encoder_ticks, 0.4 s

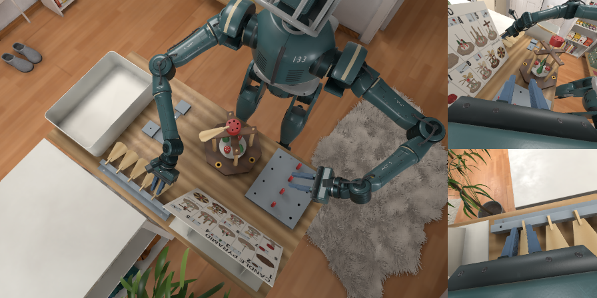R joints 77 33 -95 73 -140 50 68, 690 -221 895, 70 -7 -71, -10 -99 0, 18. L joints 84 76 -86 102 -35 58 -72, 454 228 1069, 14 -87 -47, -99 -17 1, 29. Torso joints 410. Base. Camera 801 152 2078, -31 -17 -94, -48 88 -1
2923,2425,965,2879,458,2614,2824,18,3007,2908,1065,3209,1654,2709,1226,29,410,0,0,2048

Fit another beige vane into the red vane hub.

2921,2420,967,2872,452,2624,2835,18,3007,2908,1065,3208,1654,2709,1226,29,411,0,0,2048
